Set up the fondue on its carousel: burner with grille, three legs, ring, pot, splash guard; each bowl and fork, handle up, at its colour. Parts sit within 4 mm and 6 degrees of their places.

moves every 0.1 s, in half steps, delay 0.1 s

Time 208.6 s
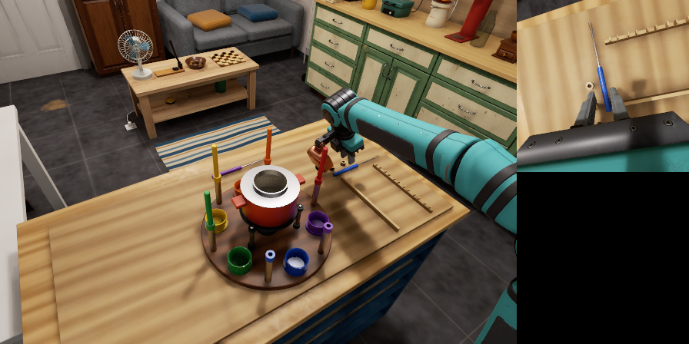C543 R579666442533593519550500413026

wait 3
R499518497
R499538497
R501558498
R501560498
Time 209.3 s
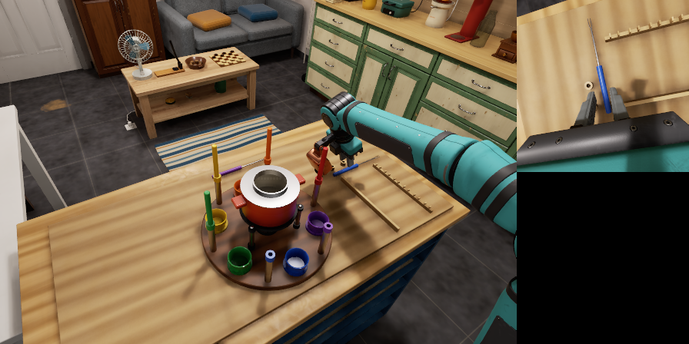C543 R579672442533593519550500413026

R501548498
R499532497
hold
hold
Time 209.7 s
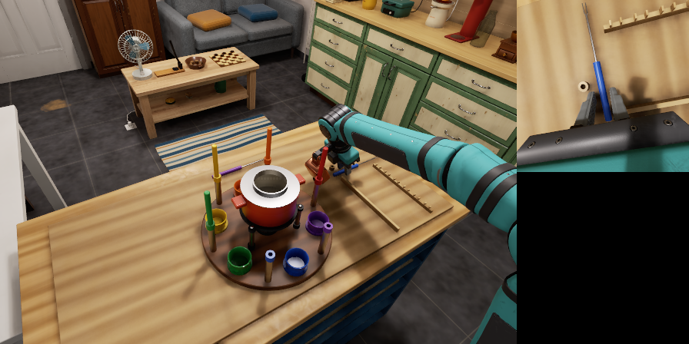C543 R579679442533593519550500413026

hold
R501498498502500501474
hold
hold
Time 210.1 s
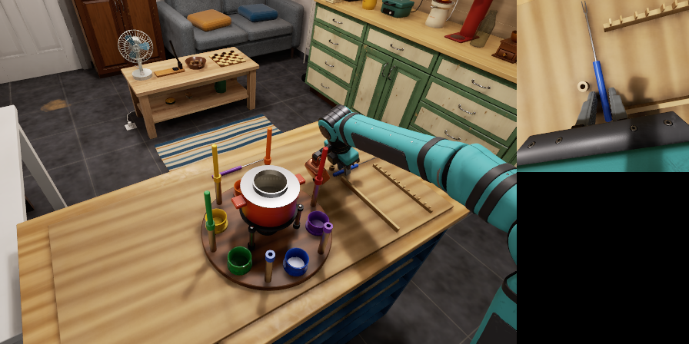C543 R579679442533593519550500413012

hold
R499494497
R499476497499500502500
R500452493
R496422483495500508500
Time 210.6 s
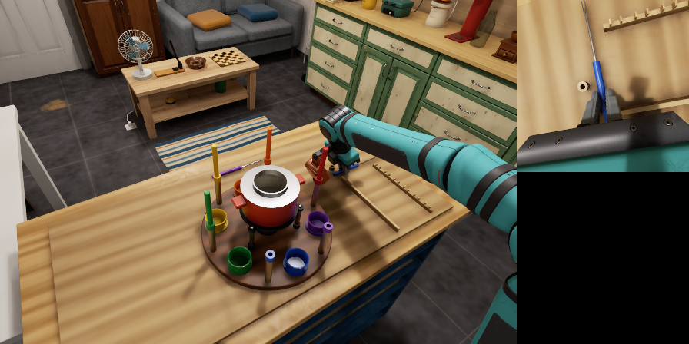C543 R579677442532593519550500413012

R494402470490500515500
R489388455485500523500
R486384445482500531500
R482382440480500535500
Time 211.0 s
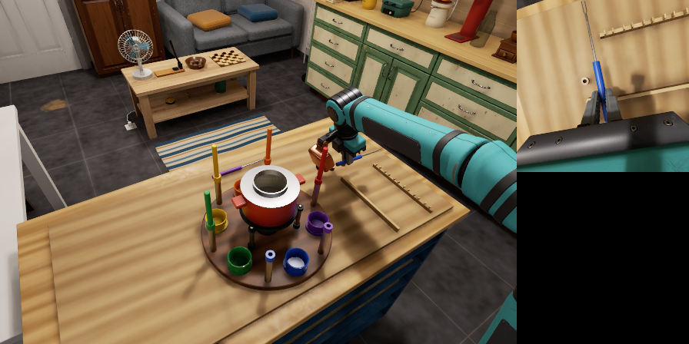C543 R577661437523597513550500413012

R478382435480500535500
R473384432478498534500
R470386428478500534500
R464390424479500536500
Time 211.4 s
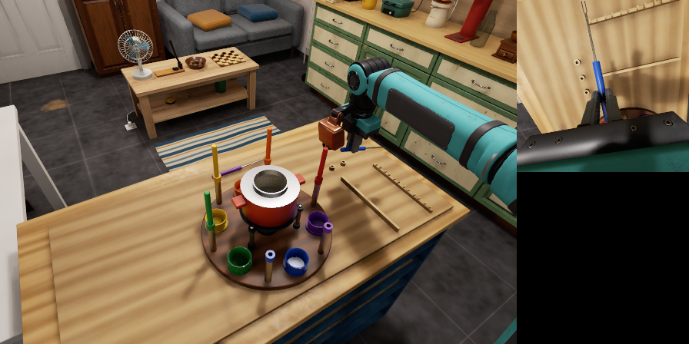C543 R573640426502600501550500414012

R457396419479500536500
R447404413479500536500
R439416407478502534500
R430430402478504534500
